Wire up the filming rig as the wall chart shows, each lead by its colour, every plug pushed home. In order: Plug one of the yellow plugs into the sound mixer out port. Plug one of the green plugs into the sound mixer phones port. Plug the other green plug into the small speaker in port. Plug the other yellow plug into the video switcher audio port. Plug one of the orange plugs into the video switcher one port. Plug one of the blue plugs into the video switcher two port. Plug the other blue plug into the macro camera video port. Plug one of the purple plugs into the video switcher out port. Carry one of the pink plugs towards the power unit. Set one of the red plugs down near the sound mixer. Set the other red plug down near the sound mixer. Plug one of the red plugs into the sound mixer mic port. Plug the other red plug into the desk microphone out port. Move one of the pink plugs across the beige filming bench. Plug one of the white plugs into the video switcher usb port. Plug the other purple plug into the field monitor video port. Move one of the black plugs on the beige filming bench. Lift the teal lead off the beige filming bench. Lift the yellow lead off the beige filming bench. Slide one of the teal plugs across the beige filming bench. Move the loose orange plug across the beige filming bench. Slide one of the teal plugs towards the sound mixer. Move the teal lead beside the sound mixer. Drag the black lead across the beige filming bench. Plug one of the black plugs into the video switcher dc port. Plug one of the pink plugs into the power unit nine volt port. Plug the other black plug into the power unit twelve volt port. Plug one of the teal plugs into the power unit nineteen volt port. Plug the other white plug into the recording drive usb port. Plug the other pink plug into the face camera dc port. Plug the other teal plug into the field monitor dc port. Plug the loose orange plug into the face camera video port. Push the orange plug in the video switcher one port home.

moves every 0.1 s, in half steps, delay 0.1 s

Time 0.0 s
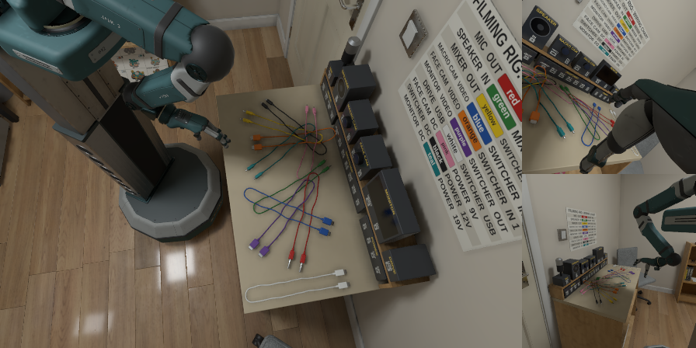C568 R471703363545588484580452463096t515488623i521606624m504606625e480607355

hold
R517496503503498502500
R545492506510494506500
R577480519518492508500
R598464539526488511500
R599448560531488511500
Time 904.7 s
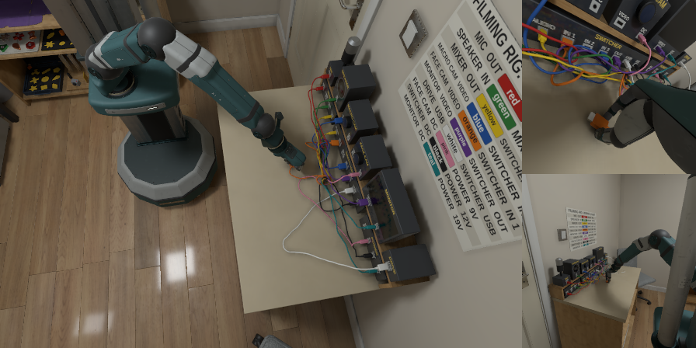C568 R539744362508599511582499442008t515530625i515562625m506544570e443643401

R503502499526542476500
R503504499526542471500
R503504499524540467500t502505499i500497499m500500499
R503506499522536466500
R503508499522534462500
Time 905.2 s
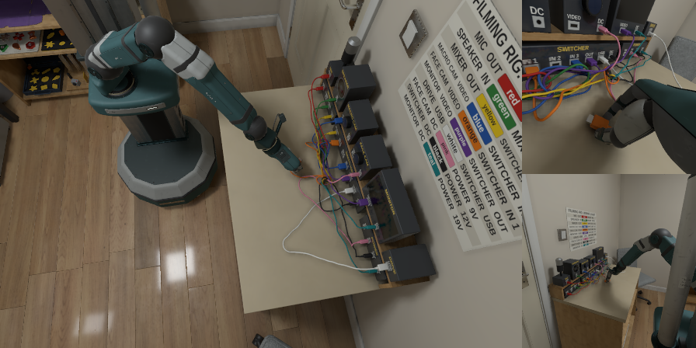C568 R541744362539589525555499416008t515530624i515563626m506544569e442642401

R501508498522532459500
R501508498519528456500
R503508499517524455500
R503508499515520458500
R503506499512514463500
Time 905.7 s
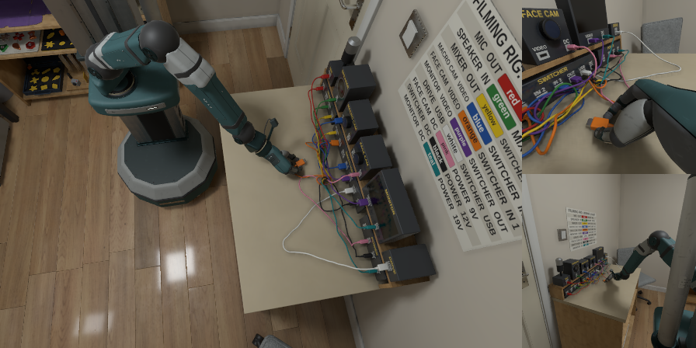C568 R543744362574563525532500405008t516531624i515563626m506544569e443645400

R501504498506508478500
hold
R500500500
R500500500500500500500
hold
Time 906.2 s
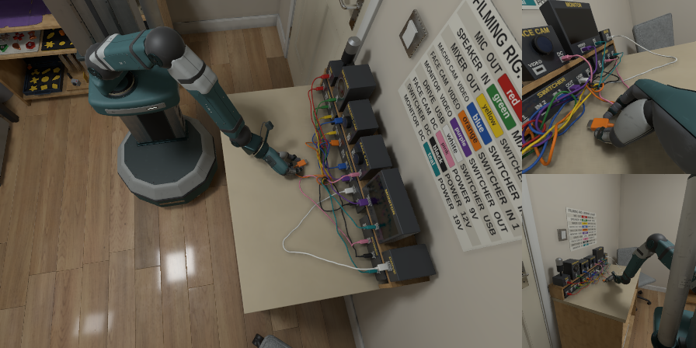C568 R544744362582552523527500404008t516531624i515563626m506544569e446648399

hold
hold
hold
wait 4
Rt500504499i501495499
R500502500502502492500
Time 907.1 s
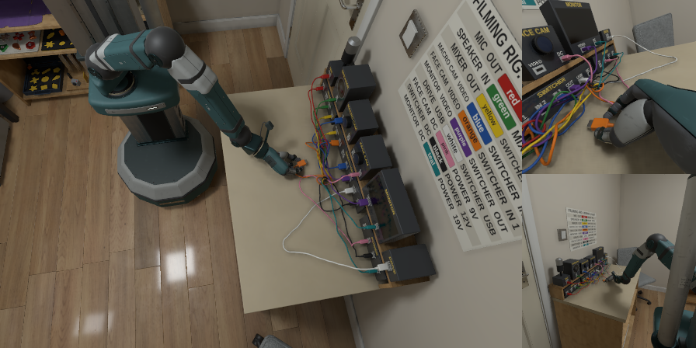C568 R544745362582552523527500404008t516531624i515563626m506544569e446648399

R498504499505506480500
R499504497506506478500
hold
R500500500
hold
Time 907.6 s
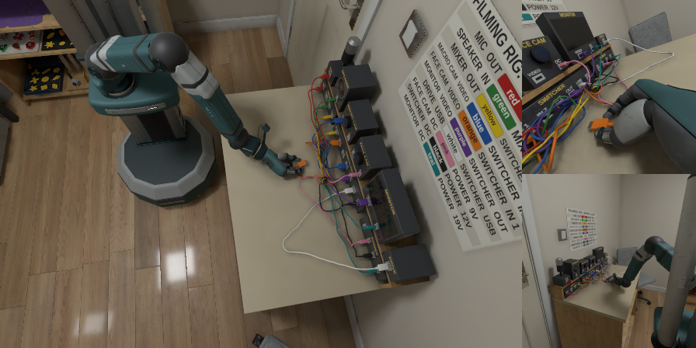C568 R544745362588541522524500403008t516531624i516563626m506544569e447651398

hold
hold
Rt500505498i501493498
Rt500509497i501489497m500500498
Rt501511497i502488496m500500497
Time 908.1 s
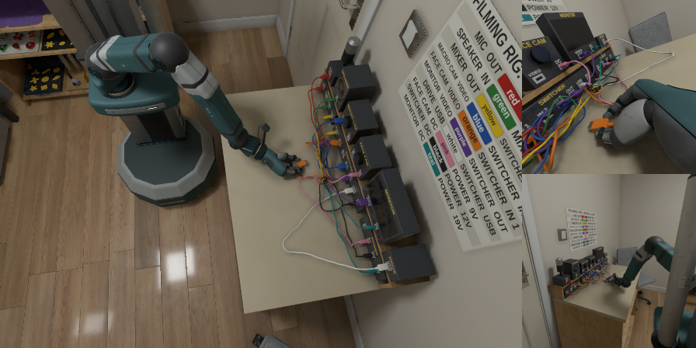C568 R544745362588541522524500403007t515531624i516562625m506544569e447651398

hold
Rm500500497
R498498499
R498484496m500501498
R500466493499500502500
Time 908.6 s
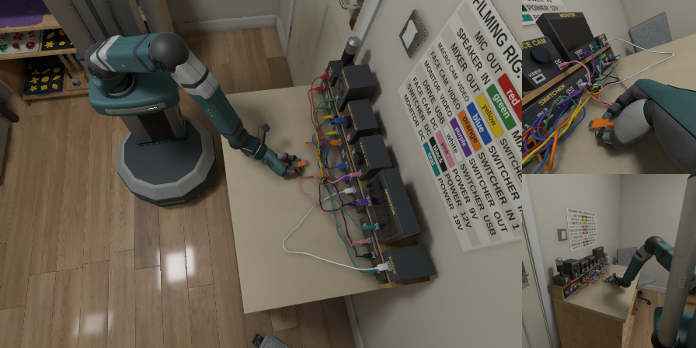C568 R544744362588541522524500403005t515532624i516560625m507544564e447651398

R503458488499500506500
R507460481498500508500
R511460474497500510500
R514460469497500512500
R515460470497500512500
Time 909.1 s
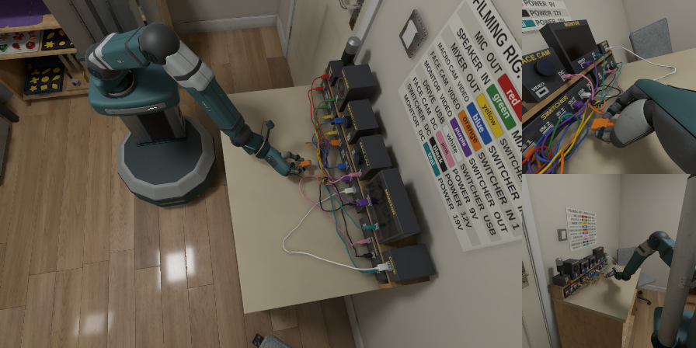C568 R546735357586547521524500403007t515531624i516561625m506545564e443645399

R514466471498500511500
R508478482498500508500
hold
R499498497
hold
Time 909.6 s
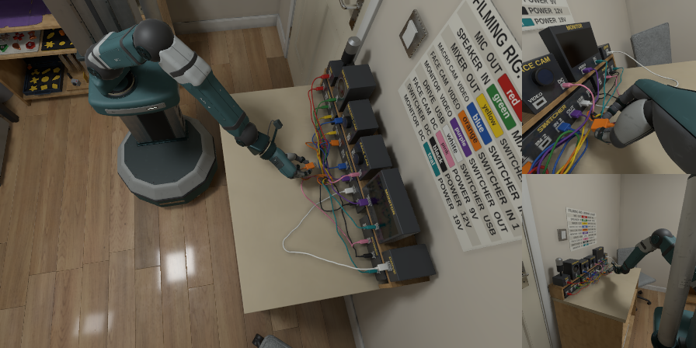C568 R548729353582553520524500403008t515530624i516561625m506545564e441642399

hold
hold
hold
hold
hold
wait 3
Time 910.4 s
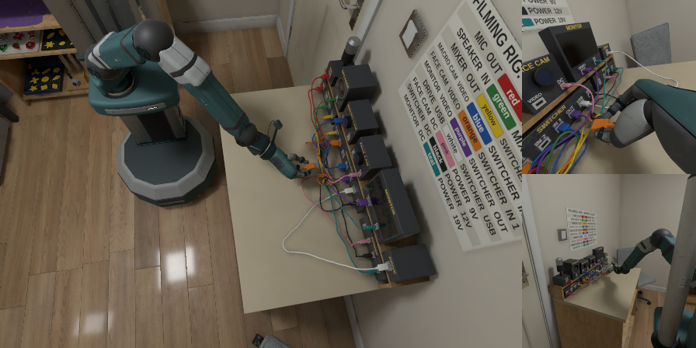C568 R548729352582553520524500403008t515530624i516561625m506545564e441642399

hold
hold
hold
hold
hold
hold
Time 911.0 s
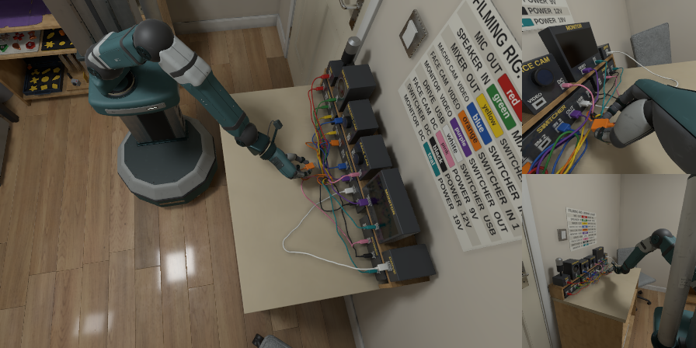C568 R548729352582553520524500403008t515530624i516561625m506545564e441642399

hold
hold
hold
hold
hold
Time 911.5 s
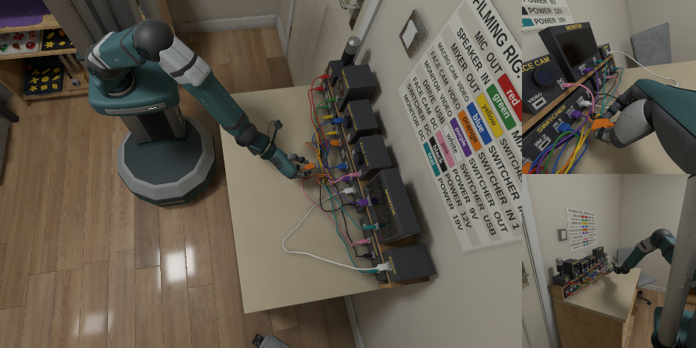C568 R548729352582553520524500403008t515530624i516561625m506545564e441642399

hold
hold
hold
hold
hold
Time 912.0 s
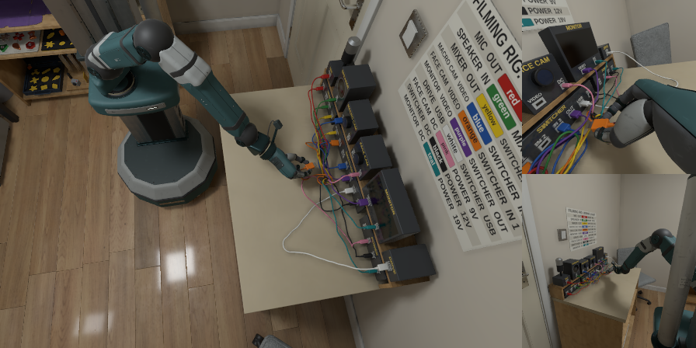C568 R548729352582553520524500403008t515530624i516561625m506545564e441642399

hold
hold
hold
hold
hold
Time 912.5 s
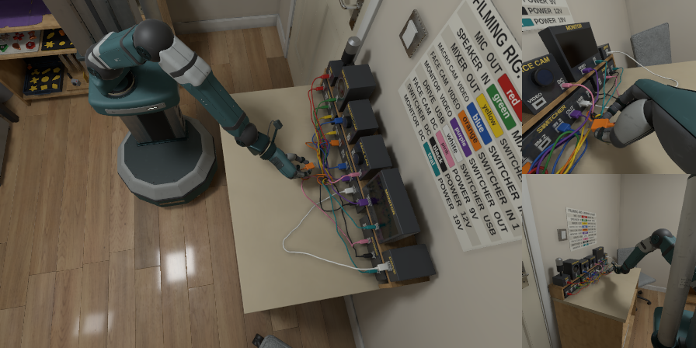C568 R548729352582553520524500403008t515530624i516561625m506545564e441642399

hold
hold
Rt500512497i501489497m500500499
hold
hold
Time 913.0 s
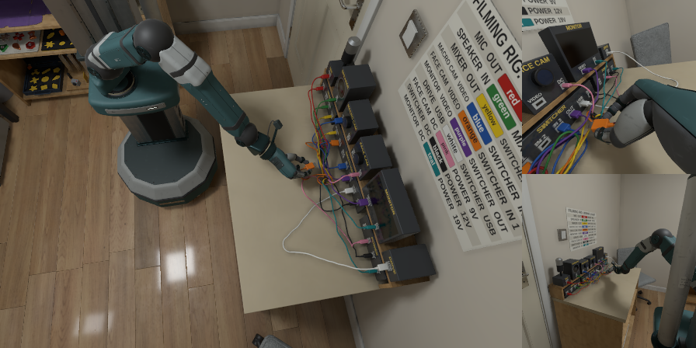C568 R548729352582553520524500403008t515530625i516561625m507545563e441642399

hold
R508488486500502500500t500514496i502487496
R517478471t500515496i502486496
R523474465500504500500t501515495
R520476470i502486495
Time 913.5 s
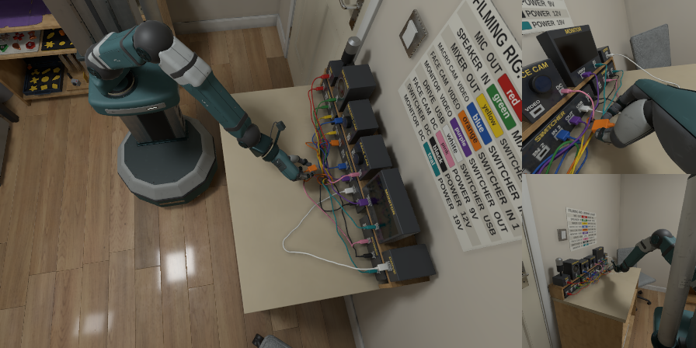C568 R551726349582553519523500403008t514530624i516561625m507545563e441643398

R511484481
hold
hold
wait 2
B497500500
B486500500
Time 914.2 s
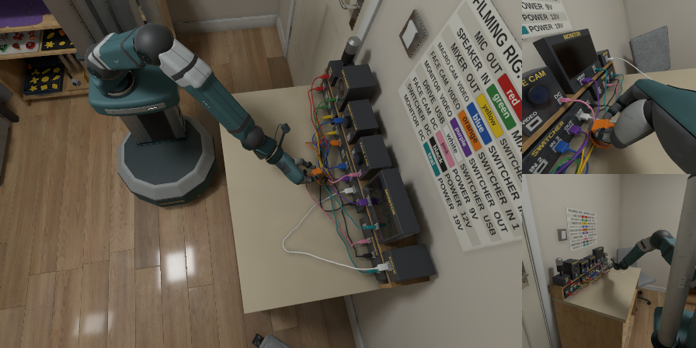C568 R553724345583553518522500402008t514530624i515561625m507545563e441644397

B471500500
B460500500
B460500500
B471500500
hold
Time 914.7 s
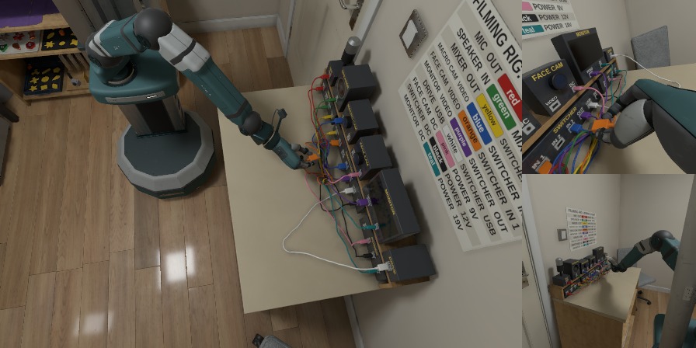C568 R551723360583553518522500402008t514530624i515561625m507545563e439644411

hold
hold
hold
hold
hold
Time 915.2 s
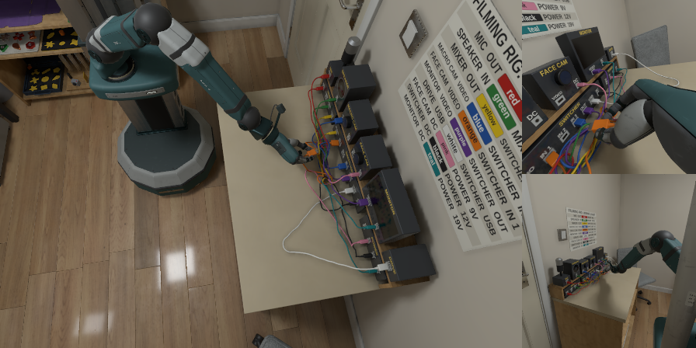C568 R550724363583553518522500402008t514530624i515561625m507545563e438644414

hold
hold
hold
R516494496
R533488491
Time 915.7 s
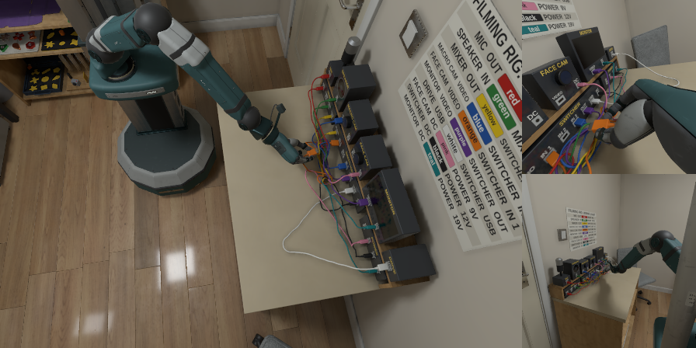C568 R550724362583553519522500402008t514530624i515561625m507545563e438644414

R542486488503500499500
R542486488
R544484489
R544488489502500501500
R543490486
